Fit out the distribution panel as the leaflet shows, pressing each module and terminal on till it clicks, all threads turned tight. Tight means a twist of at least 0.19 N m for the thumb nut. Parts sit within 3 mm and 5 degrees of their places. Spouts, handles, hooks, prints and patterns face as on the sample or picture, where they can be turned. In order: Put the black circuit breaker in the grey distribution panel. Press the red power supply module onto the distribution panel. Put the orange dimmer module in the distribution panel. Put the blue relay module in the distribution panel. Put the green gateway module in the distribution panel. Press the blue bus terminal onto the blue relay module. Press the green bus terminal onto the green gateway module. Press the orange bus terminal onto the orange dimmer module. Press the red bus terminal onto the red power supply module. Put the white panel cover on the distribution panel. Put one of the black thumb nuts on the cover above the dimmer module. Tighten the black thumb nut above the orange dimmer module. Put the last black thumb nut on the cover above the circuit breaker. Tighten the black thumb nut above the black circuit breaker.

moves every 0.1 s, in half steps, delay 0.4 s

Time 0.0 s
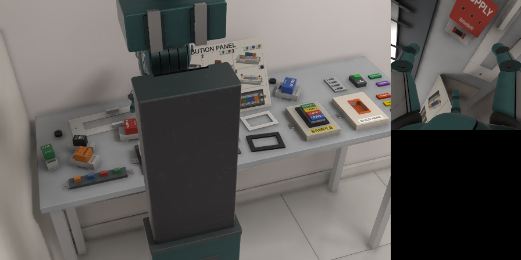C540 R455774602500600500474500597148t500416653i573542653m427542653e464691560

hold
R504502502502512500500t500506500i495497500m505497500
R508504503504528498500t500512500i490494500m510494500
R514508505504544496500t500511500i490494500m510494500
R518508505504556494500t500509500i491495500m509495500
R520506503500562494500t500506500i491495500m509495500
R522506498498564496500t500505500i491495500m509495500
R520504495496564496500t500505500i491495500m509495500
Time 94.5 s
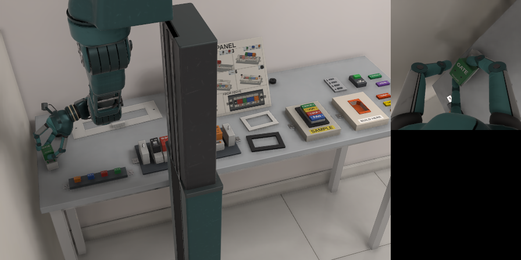C540 R363776556441574469566567534040t500482649i529517652m471517652e429710527

R509418491500502502500i491495498m508495498
R523428482500504502500i491495498m509495498
R551458462500510502500i490494497m510494497
R578486444500516500500i489494497m511494497
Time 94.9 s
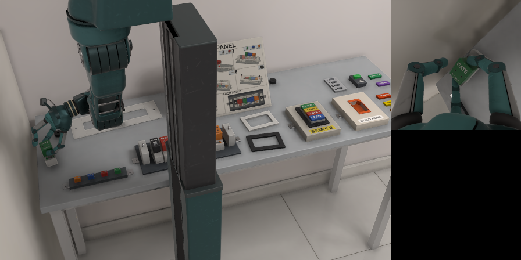C540 R363767556441575469566567534047t500472652i529517654m471517654e431714520

R587500435500520500500i488493497m512493496
R580500442502518500500
R557498458502514498500i487493496m513492495
R534500473500510498500i487492495m514492495
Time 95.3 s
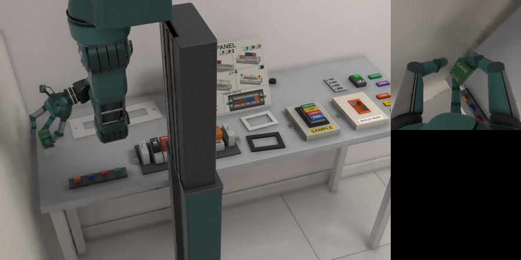C540 R370755551439574473568567531047t500472652i529517654m471517654e439720506

R515500489i486492495m514492495
Ri485491494m515491494
R500500500m516491494
Ri484491493
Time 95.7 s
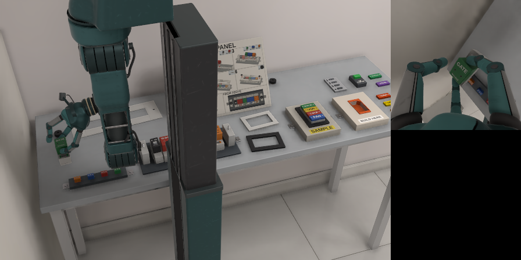C540 R384755540437575481572566523047t500472652i529517654m471517654e444723489

Ri483490493m517490493
Rm518490493 B495500500
Ri482490492m518489492 B486500500
Ri482489492m519489492 B474500500
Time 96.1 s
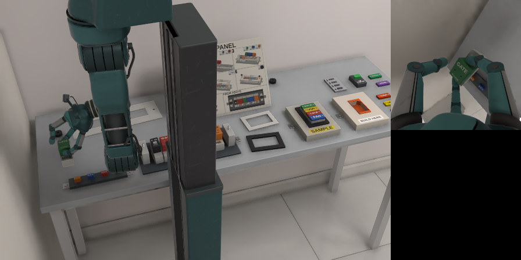C540 R385755539437575482572566522046t500472652i529517654m471517654e444723488

Ri481489492 B464500500
Rm520488491 B454500500
Ri480488491 B446500500
Ri479488491m521488490 B439500501
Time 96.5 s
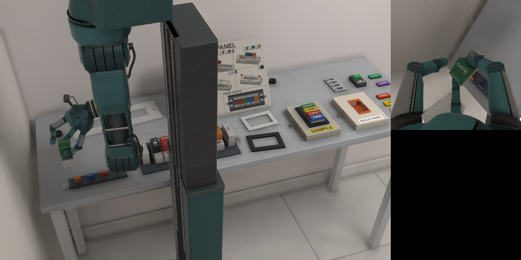C540 R387756540437575482572566522046t500472652i529516653m471516653e449723490

Ri478487490m522488490 B434500501
Rm522487490 B430500501
Ri477487490m523487490 B428500500
Ri476486489 B428500500
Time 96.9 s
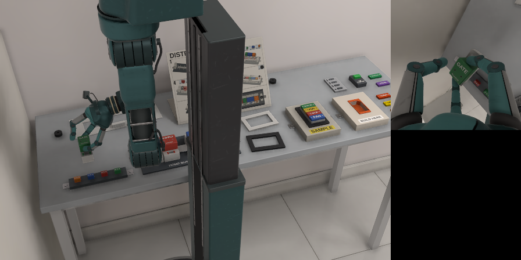C540 R407755545437575482572566522046t500472652i529517653m472516653e469723496

Rm524486489 B429500501
Ri475486489 B431500501
Ri475485488m525486488 B436500501
Ri474485488 B442500500
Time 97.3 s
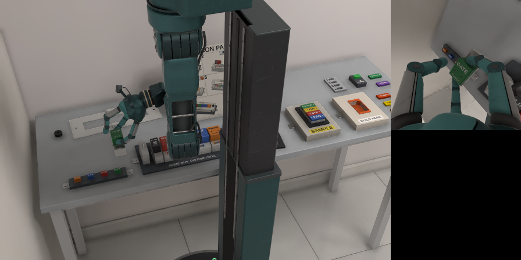C540 R434755553437575481572566522046t500472652i529517653m472516653e497723504

Ri473485487m526485488 B451500500
B460500500
Ri472484486m527485487 B469500500
Rm527484487 B479500500
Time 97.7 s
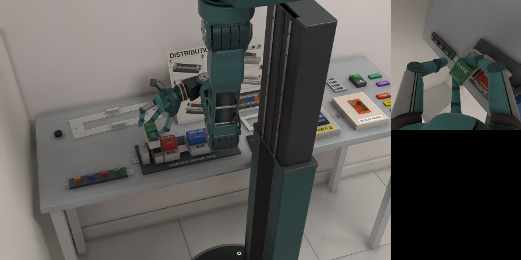C540 R461755561437575481572566522046t500472652i529516653m472516653e523723511

Ri471483485m528484486 B490500500
hold
Ri470483485m529483486
Rm529483485
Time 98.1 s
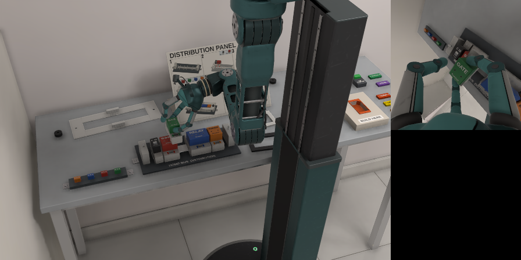C540 R476755566437575481572566522046t500472652i528516653m472516653e536723515

Ri469482484m530483485
hold
Ri468482483m531482484
hold
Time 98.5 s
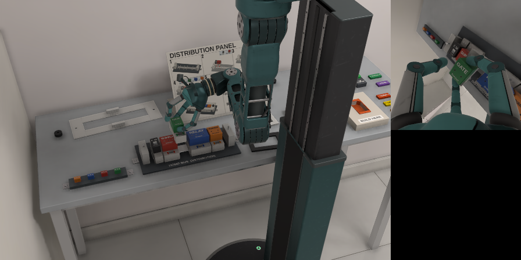C540 R477755566437575481572566522046t500472652i528516653m472516653e536723515

Ri467481482m532482483
hold
Rm533481483
Ri466480481m533481482
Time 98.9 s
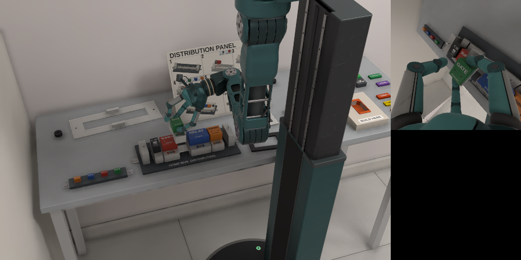C540 R477755566437575481572566522046t500472652i528516653m472516653e536723515

R504502502m534481482
R510506503
R514510503
R516510503498502498500i465480480m534480481
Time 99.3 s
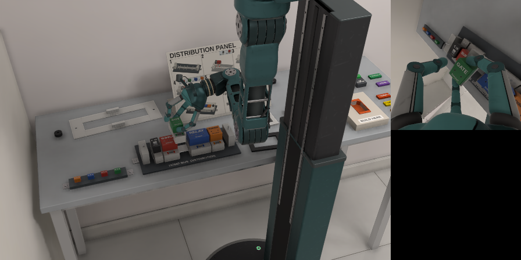C540 R477755566437575481572566522045t500472652i528516653m472516653e536723515

R514508503
hold
R502502502
hold
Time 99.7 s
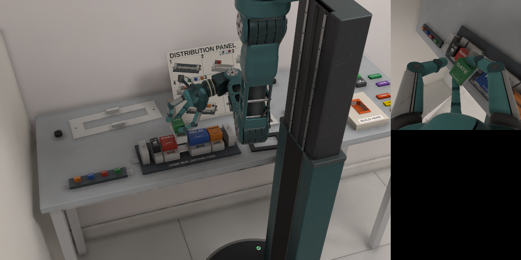C540 R479757566437575481572566522045t500472652i528516653m472516653e536723515

hold
hold
R502502500502500502500
R502508500502502502500m535480480
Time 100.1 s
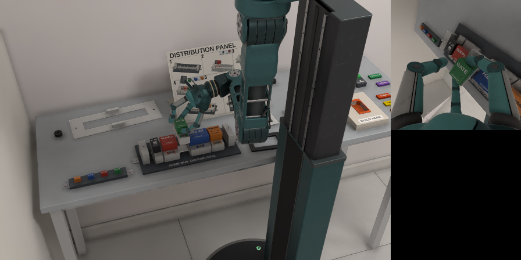C540 R480758567437575481572566521045t500472652i528516653m472516653e537723516

R502518500
R500526500
R500534500
R500542500
R500540500
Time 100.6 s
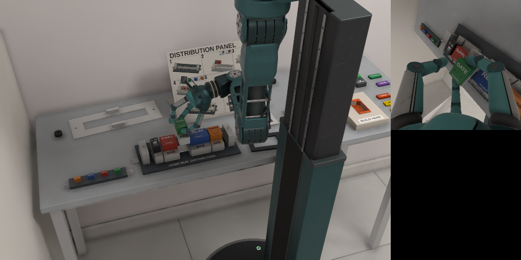C540 R480759567436575482572566521045t500472652i528516653m472516653e537723515

R500532500502500500500
R500522502
R500518500
R500514500
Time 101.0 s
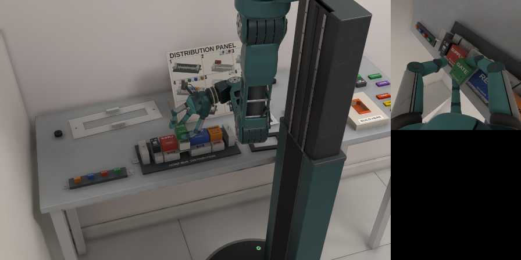C540 R480766567436575482572566521045t500472652i528516653m472516653e536723516

R500514500
R500514500
R500512500
R500514502
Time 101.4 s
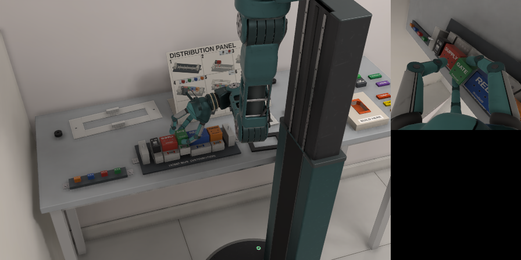C540 R480771567436575483572566522045t500472652i528516653m472516653e536723517

R498516502
R498516502
hold
hold
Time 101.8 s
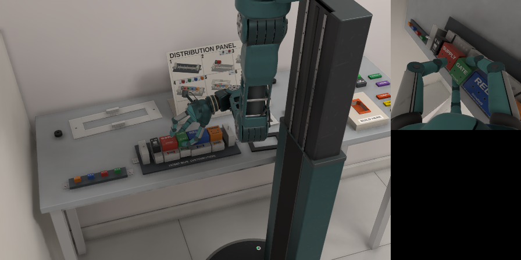C540 R481772567436575483572566522045t500472652i527516653m472516653e536723517

hold
R494504502
R494498502t500495500i470483483m533481481
R496496502t500490500i475485486m528484484
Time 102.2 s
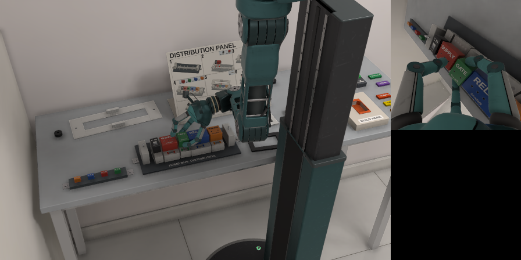C540 R481773567436575483572566522045t500472652i527515652m471517653e536723518

Ri476486486m527484484
Ri477487487m526485485
hold
Ri478487488m525486487
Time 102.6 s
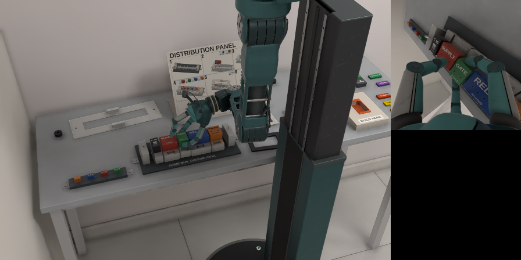C540 R481773567437575483572566521048t500467652i527516652m471517653e536723517

Ri479488489m524486488
R498494502i479488490m523487489
R498488502i480488490m522487489
R500482502i480489491m521488490
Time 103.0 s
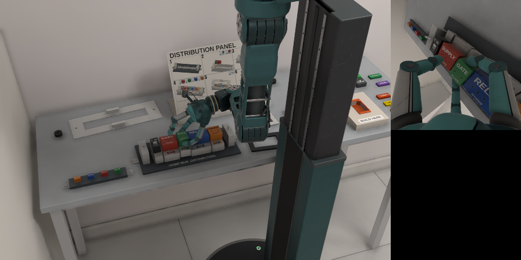C540 R481772567436575483572566521052t500462652i528516651m472516651e536723517

R502478500t500502500i489494497m511493496
R506482500t500508500i499499501m501499501
R506486500t500512500i501501501m499501501
Rt500512500i501501501m498501501
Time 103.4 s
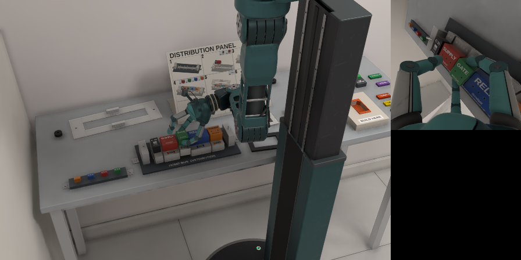C540 R480770567436575483572566522053t500462652i529517651m472516651e536723517

Rt500509500i499500500m500500501
Rt500504498i489493497m511494497
Rt500513492i474485488m526485488
Rt500523485i462478477m538478476
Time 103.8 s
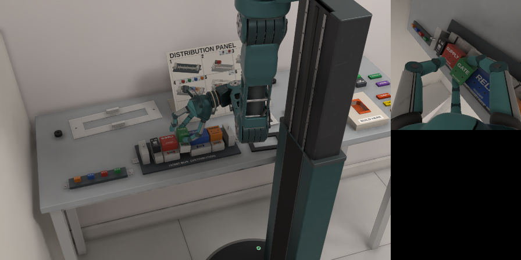C540 R481767567436575483572566522049t500473652i531518652m470517652e537723516

Rt500522486i460477474m540477474
Rt500512493
Rt500505498
R502504500498500500500
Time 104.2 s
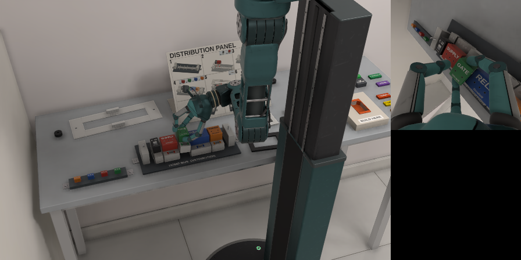C540 R481768567436575483572566522035t500488645i529517652m472516652e537723516

R502508500t500505497
R502512500
R502514500
R502516502
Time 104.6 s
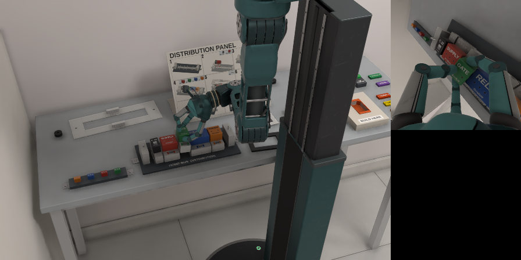C540 R481768567436575482572566521031t500494642i528516652m473516651e537723516

R504516502
R504518502
R504520502t500506496
R504514502
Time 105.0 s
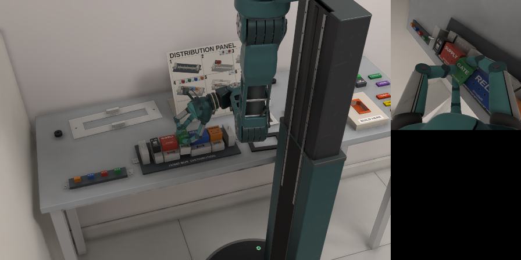C540 R481770567436575482572566521031t500493643i528516651m473516651e536723517

Rt500505497
hold
hold
R502514502
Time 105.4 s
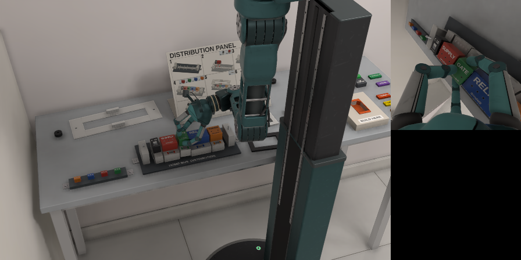C540 R481772567436574482571567521030t500494642i528516651m473516651e536723518

R502518500i461478475
R502520500m538478475
R500522500
R500522502
hold
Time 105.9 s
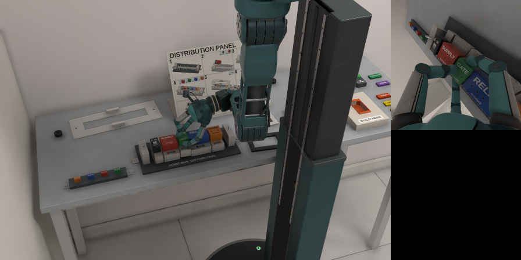C540 R481773567436574482571567521030t500494642i528516651m473516651e536723518

hold
R502508500
R502504500
R502498500
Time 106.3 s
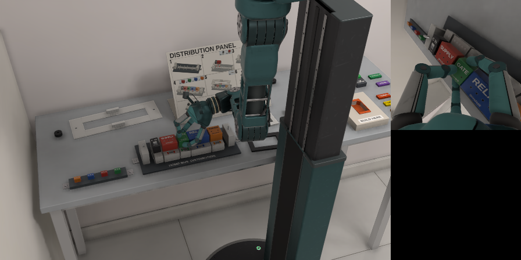C540 R481774567436574482571567521030t500494642i528516651m473516651e536723519

R502494500t500503498i469482483m531482483
Rt500500499i489493496m511493496
Rt500498501i500500501m500500501
Rt500496502i501500500m499500500
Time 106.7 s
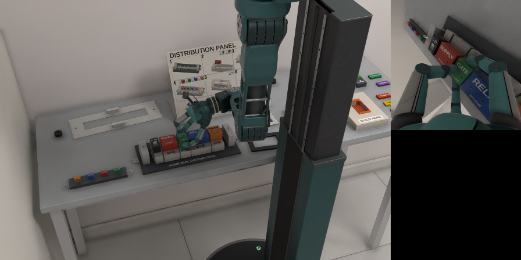C540 R481774567436575482572566521030t500495642i528516651m473516651e536723518

Rt500496502i501500500m499500500
Rt500496501i501500499m499501499
Rt500490503i504502499m496502499
Rt500478507i508505499m491505499
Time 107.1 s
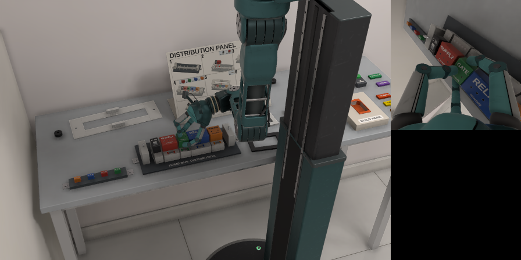C540 R481773567436575482572566521033t500495641i530517653m471517653e536723518

Rt500476508i508504500m492504500
R500500500t500480506i503502500m496502500
Rt500489504i499499501m501499501
Rt500494502i497498501m503498501
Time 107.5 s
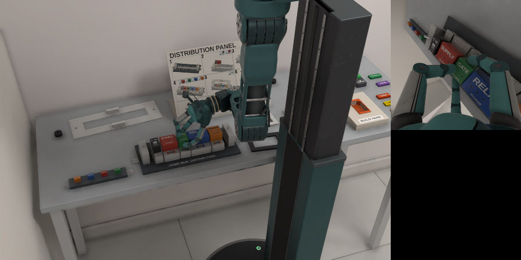C540 R481773567436575482572566521042t500487644i533519652m468518652e536723518

Rt500497501i497498501
Rt500498500
hold
R500498500
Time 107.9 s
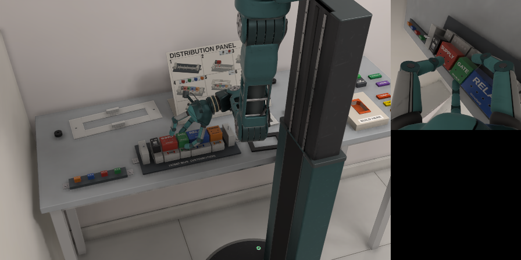C540 R481773567436575482572566521065t500463652i537522652m463521652e536723518

R500484500
R500470498500500498500t500502500i497498499m503498499
R504462494503506492500t500508500i492495499m508496499
R507462487507516481500t500512500i489494500m511494500
R512476477510528469500t500512500i490494500m510494500
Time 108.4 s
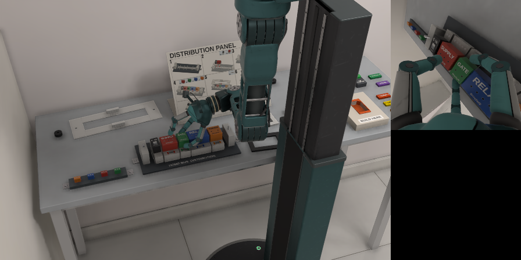C540 R481773567436575482572566521063t500460652i535520653m465520653e536723517

R518490471513536459500t500502500i499499500m501500500
R522498466515540455500t500509497i488493495m511493495
R524498466519542456500t500502500i498499500m502499500
R528498466521542458500t500504501i497498501m502499501
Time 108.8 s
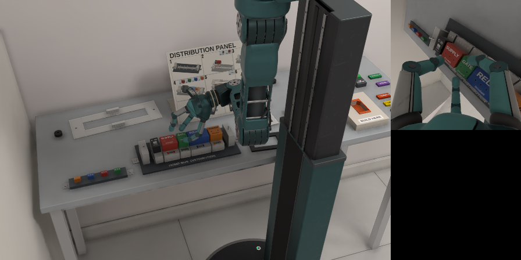C540 R482766566442581489579559517045t500470652i527516653m473515652e538723507

R532500468523542462500t500501500i498499500m501499500
R530498474520534474500t500514494i482490491m517490491
R523498480517524485500t500503499i497498499m502499499
R511500489509512491500t500508497i491495496m508495496
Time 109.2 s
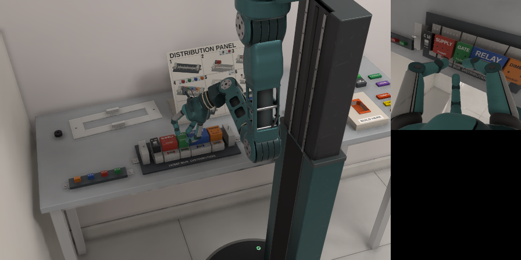C540 R487766559471595511595530497030t500476651i520511651m480512651e547719490

Rt500492504i510506505m491505505
Rm493504504
R500500502500500500500
hold
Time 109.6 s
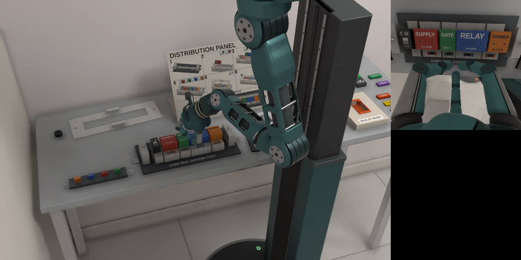C540 R493765554491596527597515479013t500483649i512507648m487508648e561716487

hold
hold
B505500500
B515500500
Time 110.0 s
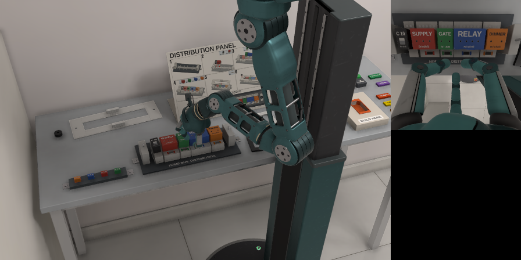C540 R493765555492596528597514478029t500477652i520511652m480511652e561716487

B527500500
B537500501
B546500501
B555500501
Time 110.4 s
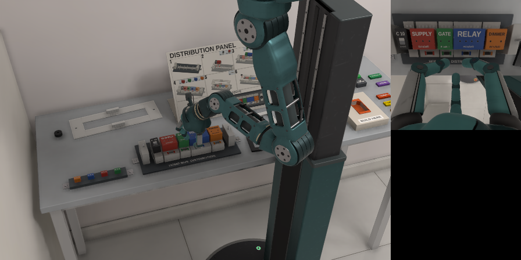C540 R493765554492596528597515478030t500477653i520512652m480512652e559716487

B562500501
B566500501
B569500501
B572500501
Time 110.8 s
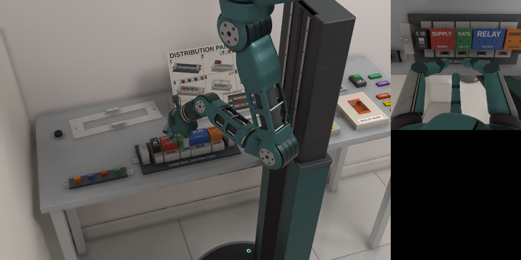C540 R477765550492596528597514479030t500477653i520512652m480512652e542716482

B572500501
B570500501
B566500501
B560500501
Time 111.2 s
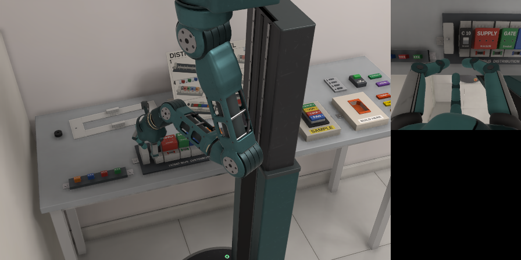C540 R451765542492596528597514479030t500477653i520512652m480512652e515716474

B553500501
B545500501
B535500501
B524500501
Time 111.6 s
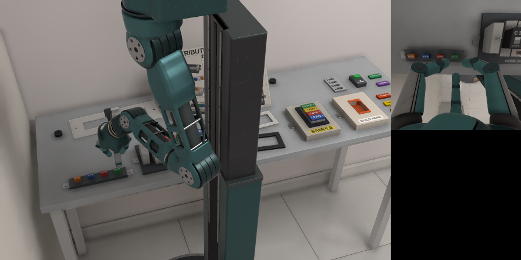C540 R423765533492596528597514479030t500477653i520512652m480512652e489716466

B513500500
hold
hold
hold
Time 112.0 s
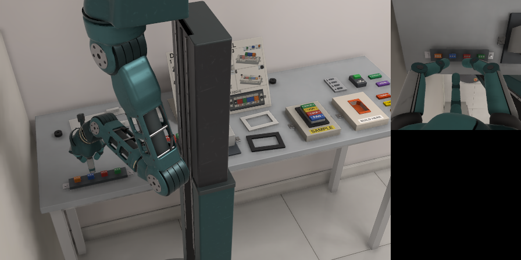C540 R406765528492596528597514479030t500477653i520512652m480512652e474716461

R500500500
hold
hold
hold
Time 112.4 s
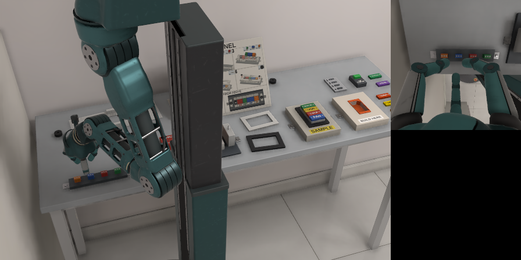C540 R405765528492596528597514479030t500477653i520512652m480512652e473716461

hold
hold
R502514502
R504532502
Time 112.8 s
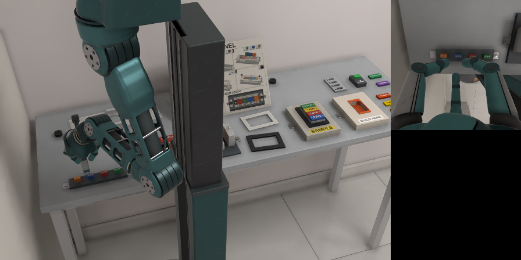C540 R405765527492596528597514479030t500477653i520512652m480512652e473716461

R506550502
R508558503
R508550503
R506536504
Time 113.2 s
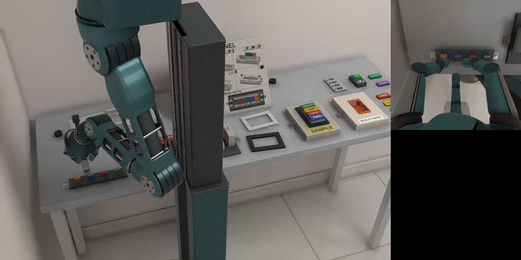C540 R405767528492596528597514479030t500477653i520512652m480512652e473716461

R502518502
hold
hold
hold
